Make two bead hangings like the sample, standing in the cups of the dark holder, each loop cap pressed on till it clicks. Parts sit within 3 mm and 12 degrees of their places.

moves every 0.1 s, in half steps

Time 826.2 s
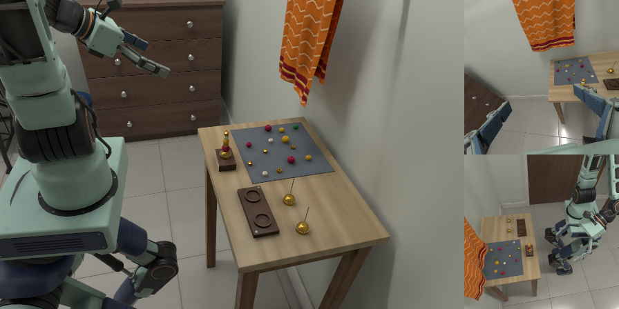C540 R457595454568560543550506413138e434497360

hold
B496501500
B486504500
B473509500
B460513500
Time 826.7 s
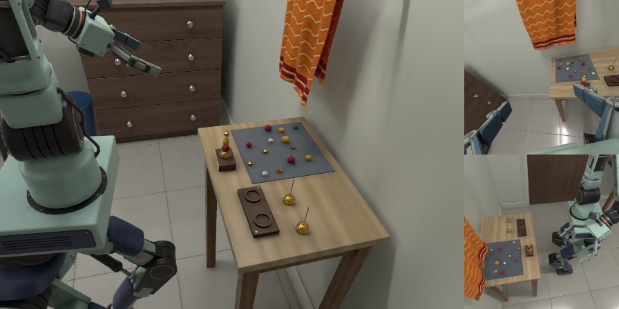C540 R449595455567560543550506414138e428497360

B450516500
B445517499
B444517499
B446517500
B452515500
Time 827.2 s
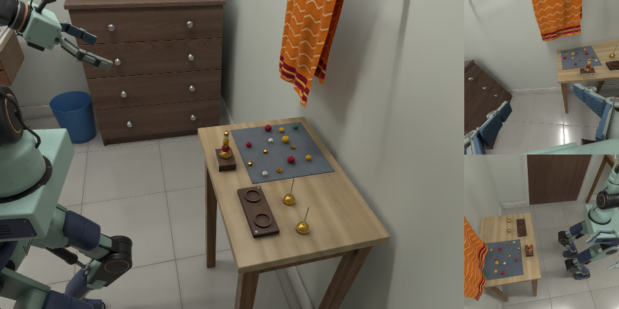C540 R418595461568560543550506413138e398497366

B461512500
B473508500
B487504500
hold
hold
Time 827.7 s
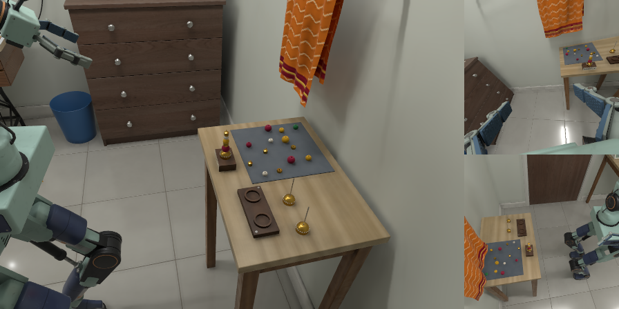C540 R409595462568560543549506413138e384497368

hold
hold
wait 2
R500500498500502500500
R505502497502504502500
R507506495505510507500
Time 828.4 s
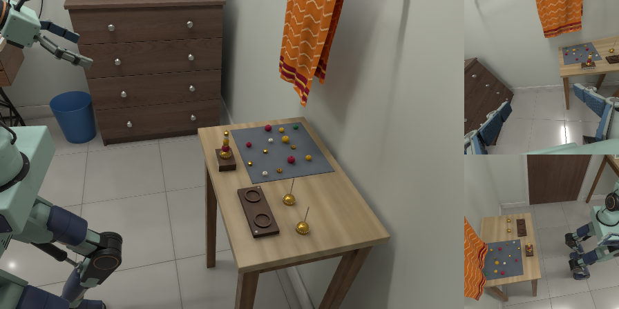C540 R409595462568560542548507413138e385497368

R510508489507514509500
R513510486506520511500
R517512483510524516500
R520516479511530518500
R520518475513534518500
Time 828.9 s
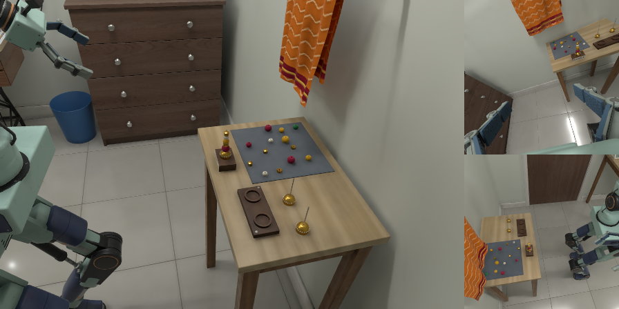C540 R413598458568566533528519406138e384497368

R521520473517540521500
R519522471518546523500
R520522467518550523500
R518524465520556524500
R517526462524562526500
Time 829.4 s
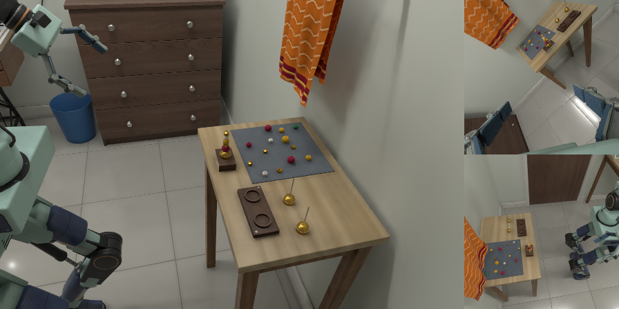C540 R417603450565574518484536408138e384497369

R515526462526566527500
R513526462526572525500
R509526461526578525500
R502524464528580525500
R500524465529588523500
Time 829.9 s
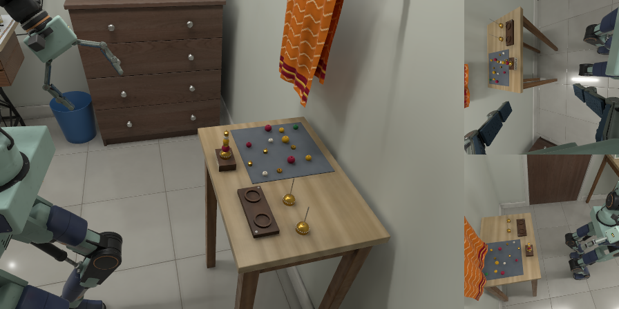C540 R420611439548588497419543461138e383497370

R497522469529594523500
R496520475529598521500
R493516479527602519500
R492514487527608521500e508500503
R493510495527612521500
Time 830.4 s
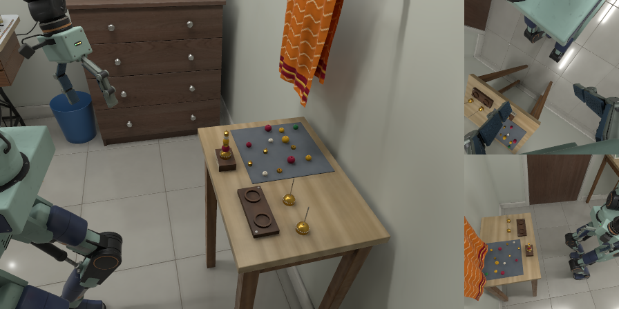C540 R418616432521597488421524557138e383497372

R496508499525618520500
R501502508523622522500
R505498517521620522500
R513492520518622523500
R522486526516628525500
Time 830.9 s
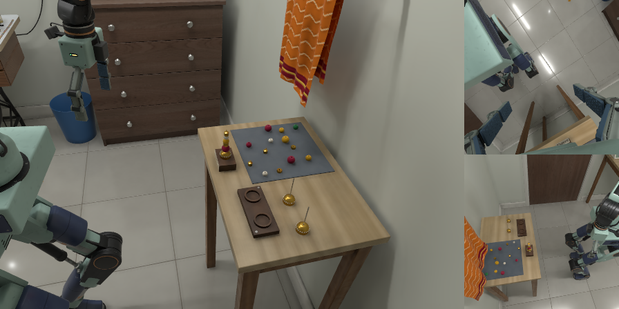C540 R419616436492600503522499597138e384497374

R533482530515628529500
R543478532517626531500
R557472532517630533500
R572468528518632536500
R588466521518628538500
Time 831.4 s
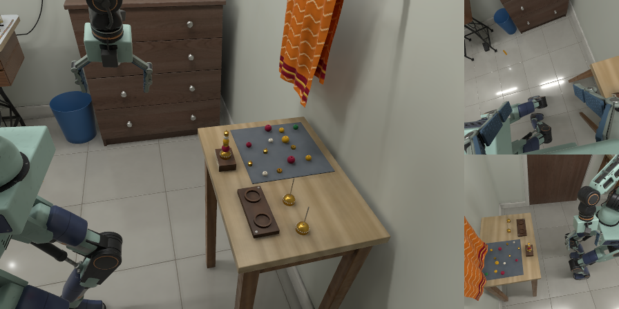C540 R431610444484594531597509522138e385497375

R610464510522630538500
R626472497523626534500
R631486480518612523500
R619506465509584508500
R598524460499556494500
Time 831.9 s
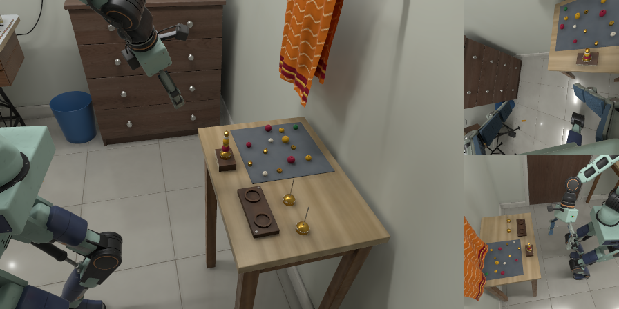C540 R463604443509583555555541428138e389497379

R580536459490536486500
R567542463485522481500e524502516
R559542463483514479500e529504511
R560542459482512477500e531504507
R553536462483510479500e532506503
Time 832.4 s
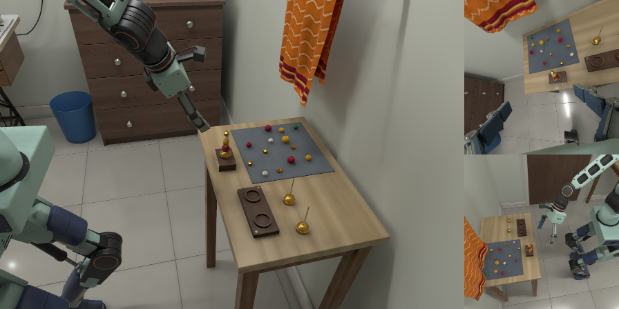C540 R486615431536585539536526410138e397498383

R546528467487510482500e531506499
R544526467489510484500e531508497
R542522469489508484500e532508493
R540514470490508484500
R537510472494510485500
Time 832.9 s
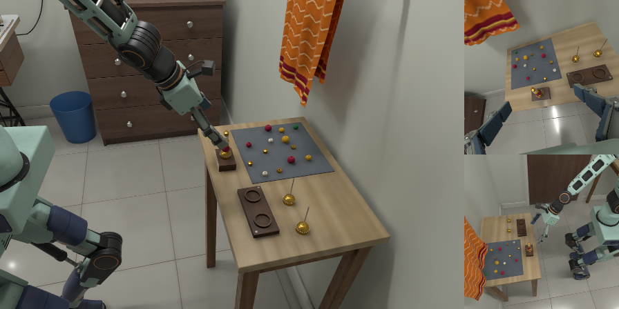C540 R498621421551582526530511405138e405500382

R535508473494508485500
R533502473494508485500
R530498477496508485500e522506475
R530494479498508486500e521508469
R528492476500508486500e519506473
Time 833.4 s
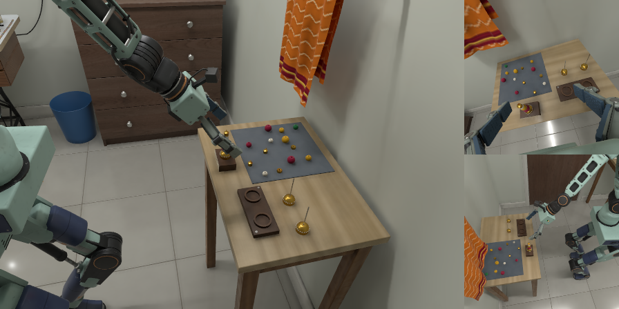C540 R507622414564575518523503403138e412502376

R525488482500508486500e516506476
R523486482500508486500e514506476
R521486481500508488500e512506476
R521484483500506488500e510506475
R519484483500506490500e508506477
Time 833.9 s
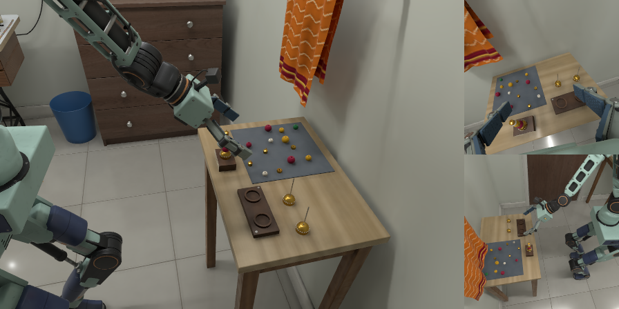C540 R513618409574566513517501401138e415503369

R517484485502506490500e506506479
R514484486502506490500e505504481
R512484488501506492500e505504483
R510486489501504492500e503504484
R510488489499504492500e502504488
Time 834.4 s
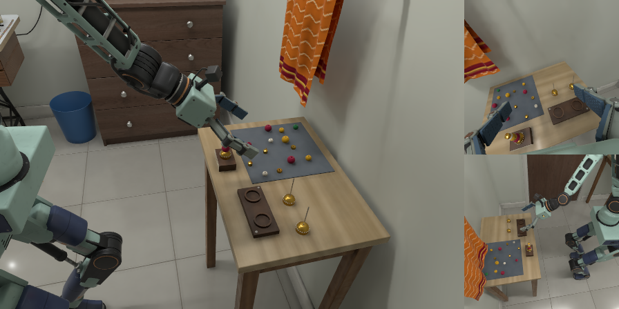C540 R517613405580560509511500401138e416504364

R508490491e502502490
R505492495501502496500
R503494496
hold
hold
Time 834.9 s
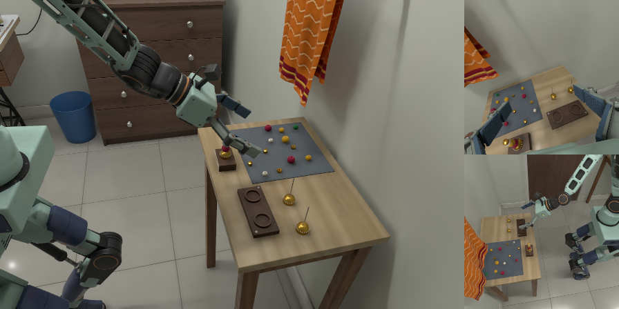C540 R518611404581557508510500400138e416505363

hold
R507512497500500500460
R513526494500500500460
R522542490500498500460
R527554486500496500460
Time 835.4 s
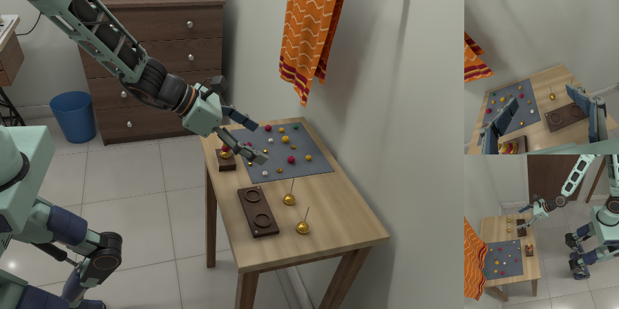C540 R522618402581557508510500401106e423509359

R530570481500492500460
R532582477500490498460
R537586476500490498460
R536582478500490500460
R535568486500492500500
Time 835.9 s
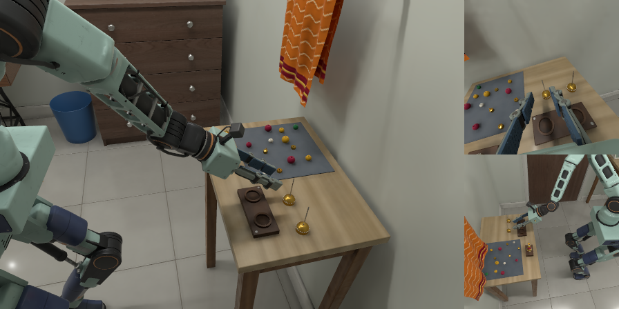C540 R532640396581557515519500402034e442528344

R532552491500494500500
R526532500
R522518502
R512508504
hold
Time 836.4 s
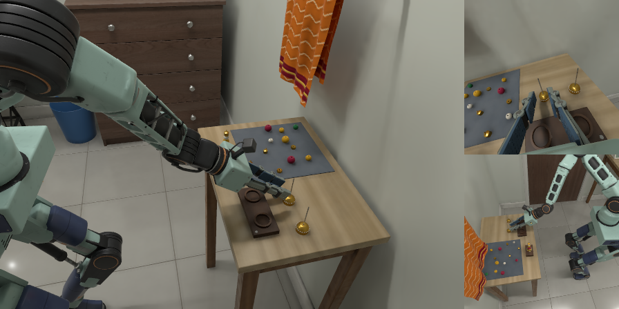C540 R537646396580557517521500402030e448538341

hold
hold
hold
R502498498
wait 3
R508502501
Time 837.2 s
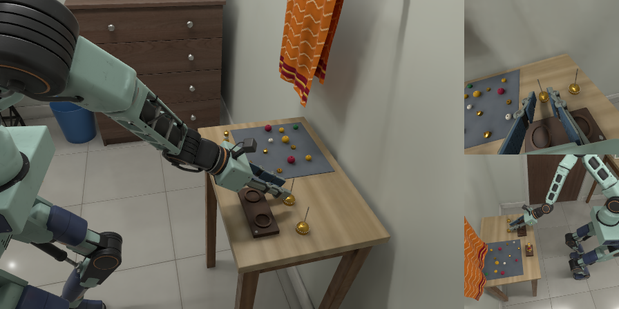C540 R538646396581557517521500402030e448537341

R518504503
R525510506
R527512507
R523512506
R518512503
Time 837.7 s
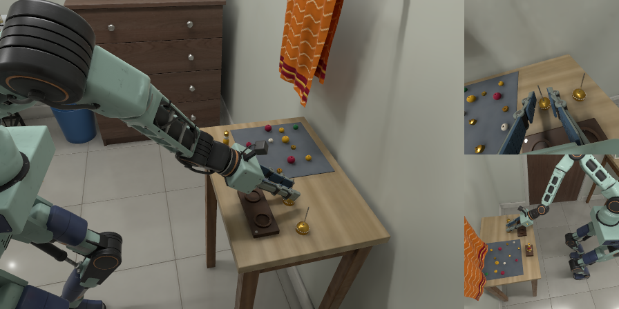C540 R544648397580557517521500402030e451541342

R512508502
R508504503
hold
hold
hold
R500500500500500500470
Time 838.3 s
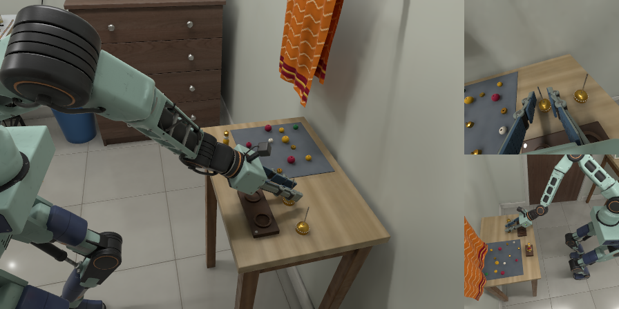C540 R546649398580557517521500402030e453543343

hold
hold
hold
hold
hold
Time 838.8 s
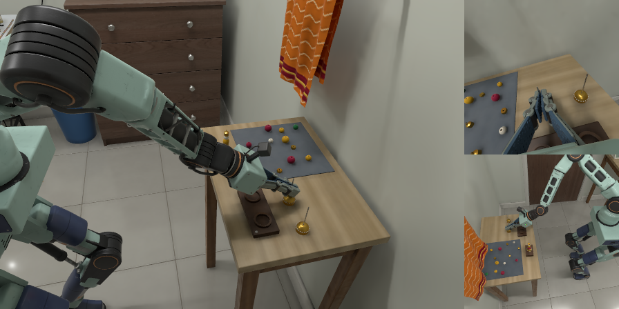C540 R546649398580557517521500402001e453543343

hold
hold
R498494498
R494484497
R484472497
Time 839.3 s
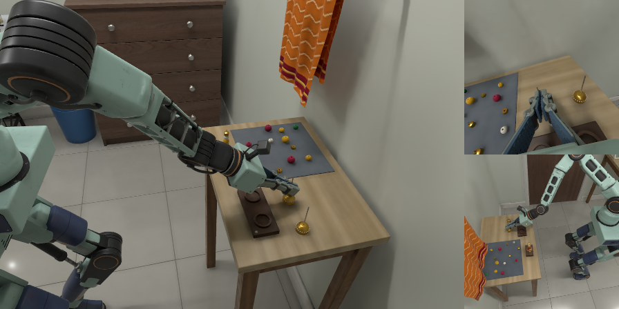C540 R545647397581557517521500402000e452541342

R470462499
R449460500500498500500
R425466500
R421482501500498500500
R431500503
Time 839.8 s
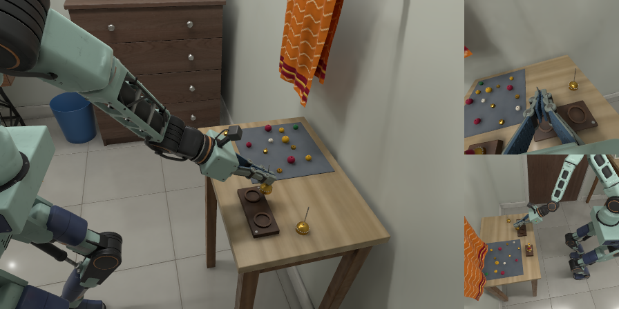C540 R529639397580557518522500402000e442530341

R453512500
R472516499e501504496
R484512501e504504499
Re502502500
hold
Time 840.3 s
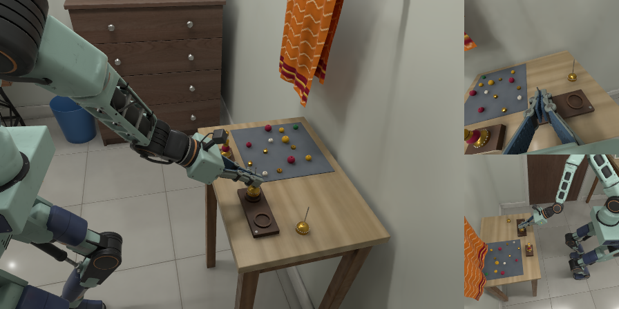C540 R522642397580557518522500402000e442531339

R500502500
hold
R500504500
R498508500
R498510500
R500510500
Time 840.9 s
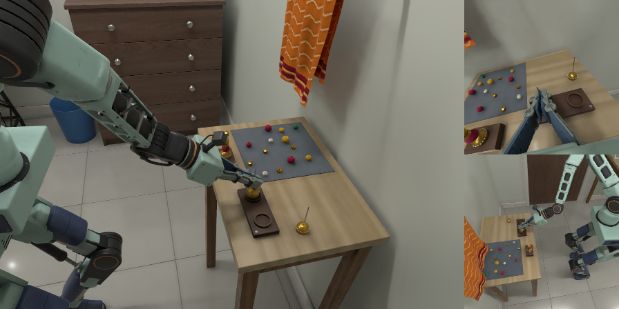C540 R522643397580557518522500402000e443532339

R500508500
R500508500
R500508500
R500510500
R500508500
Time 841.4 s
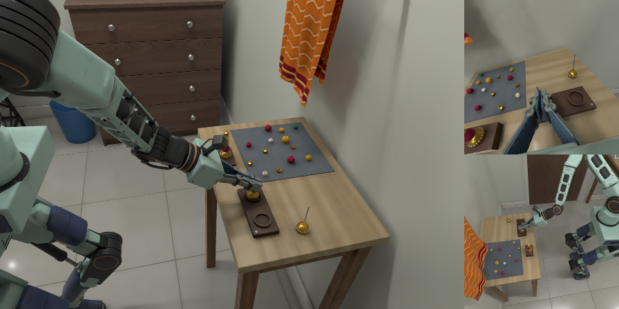C540 R522646397580557518522500402000e444535338

hold
hold
hold
R500500500500498500524
hold
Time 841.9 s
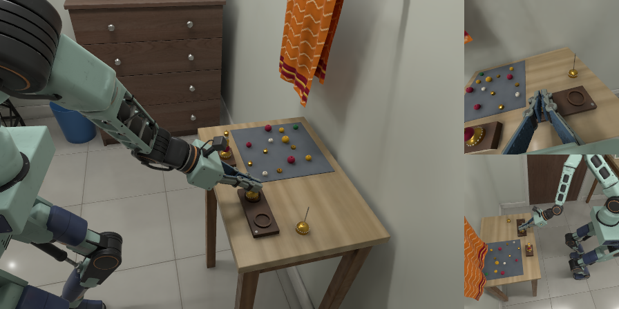C540 R522646397580557519523500403009e445535338

hold
hold
hold
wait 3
R486496498
R473494493500502500500
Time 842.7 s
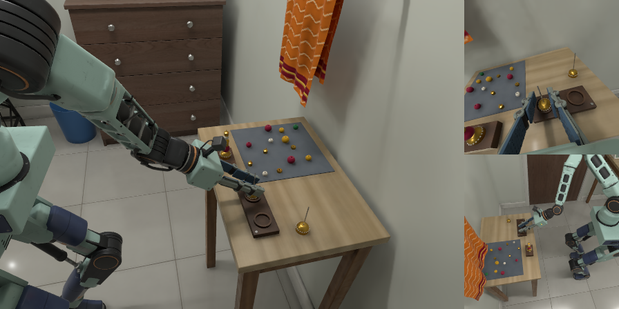C540 R521646397580557519523500403030e444535338

R458490485
R456488474500504500500
R484488451500508500500
R520490430500510500500
R556494432500510500500
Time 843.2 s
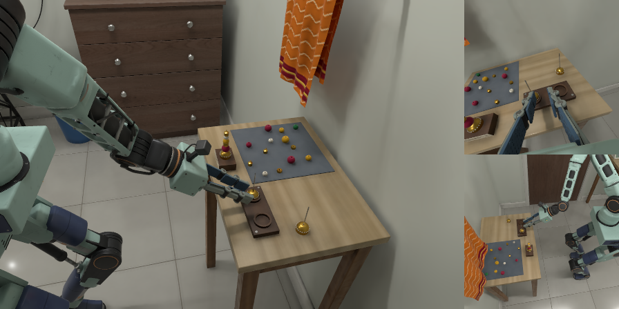C540 R514643389581557515518500402030e437530333

R576496446500510500500e502504498
R584498457500510500500e517508509
R583498467500510500500
R573504478500508500500
R559510488500506500500
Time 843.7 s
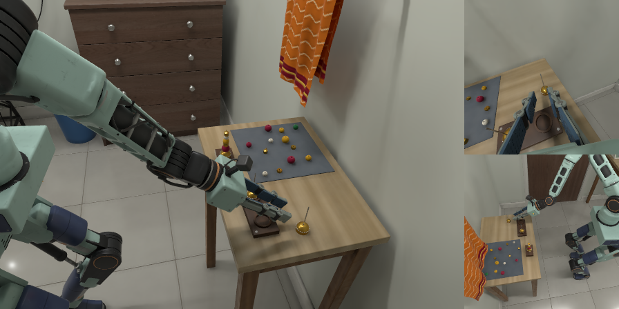C540 R535642376582557508509500400030e441533334

R539514494
R524512500
R512506502
R504502501
hold
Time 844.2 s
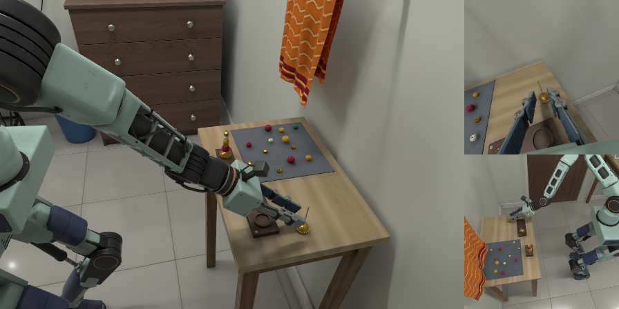C540 R543645375582557506507500400030e444537335

hold
R512506502
R526512502
R530518503
R528518503
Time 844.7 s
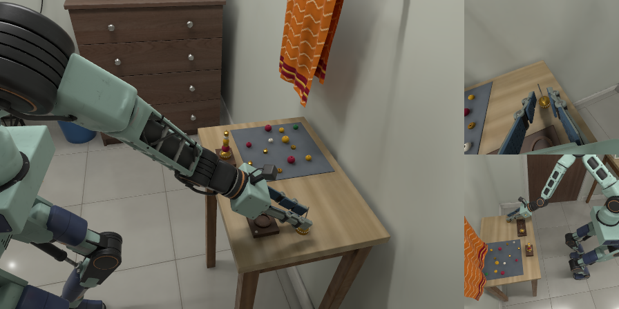C540 R549648375582557506507500400030e447540335

R520512501
R512508502
hold
hold
hold
R500500500500500498470
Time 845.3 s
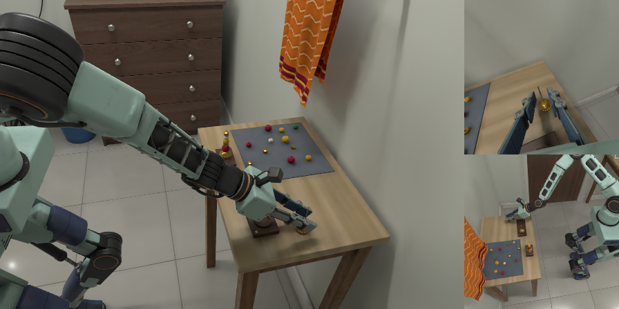C540 R551649375582557506507500400030e449543336

hold
hold
hold
hold
hold
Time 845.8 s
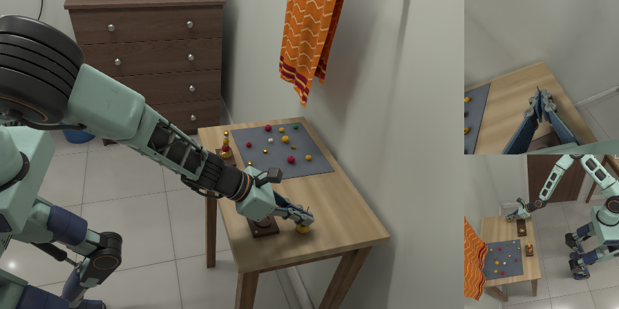C540 R551649375583556506507500400001e449543335

R498494500
R494484499
R484472499
R469462501
R449460504
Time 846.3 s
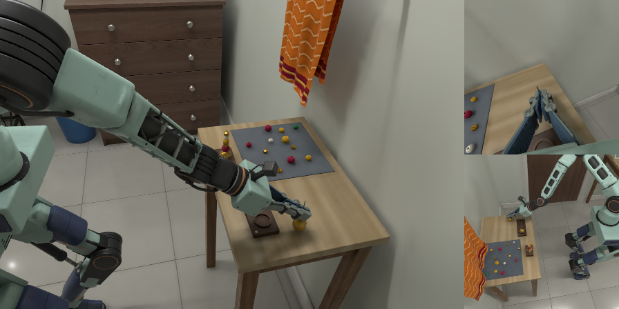C540 R547644376583556506507500400000e445538336

R424466507500498500500
R419482511e462460500
R434500509e478478500
R450512508e491496494
R471516503
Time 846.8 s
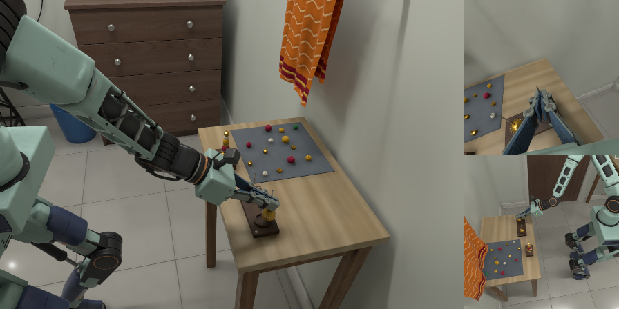C540 R529640378583556507508500400000e437530335

R486514502
R494506501
hold
hold
hold
R500504500
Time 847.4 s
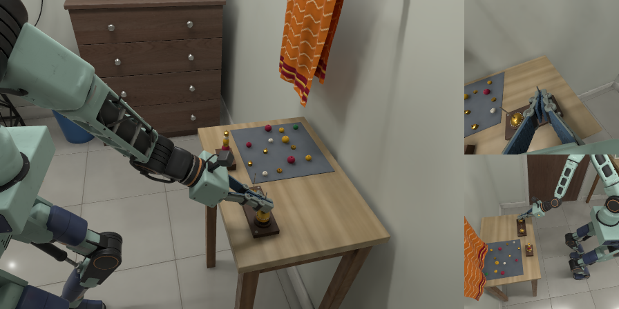C540 R526642378582556507508500400000e438531334

R500510502
R500510502
R500508500
R500508500
R500510500
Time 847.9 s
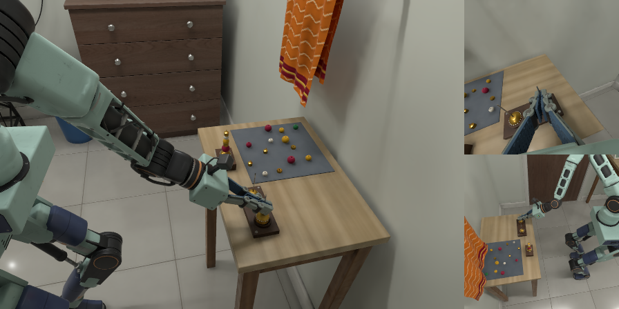C540 R526644378582556507508500400000e439533333

R500510500
R500508500
R500504500500498502500
hold
R500500500500500500500
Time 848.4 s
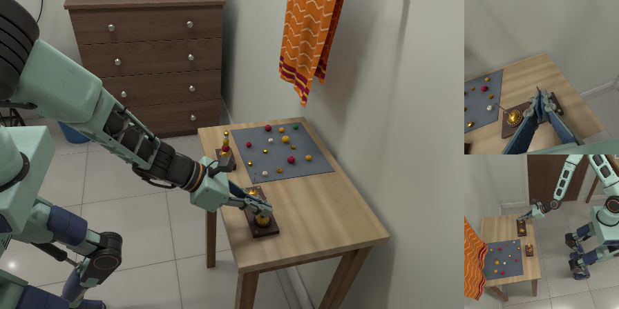C540 R527646378582557507509500400000e440534333

hold
hold
R500500500500500500524
hold
hold
hold
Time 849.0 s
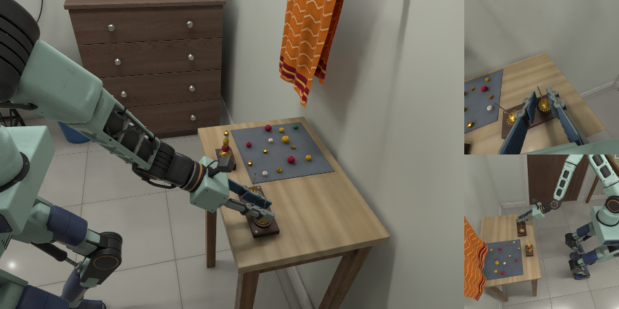C540 R527646378582556507509500400027e440534333

hold
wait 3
R494488499500500500507
R486474498
R478458498
R473444502500496500500
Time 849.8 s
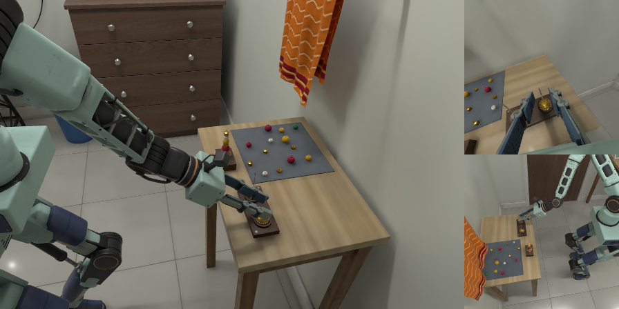C540 R524642378582556507509500400037e436529334

R475430514500492500500
R481426529500488500500
R505452556500484500500
R530482576500484498500
R544506587500484498500
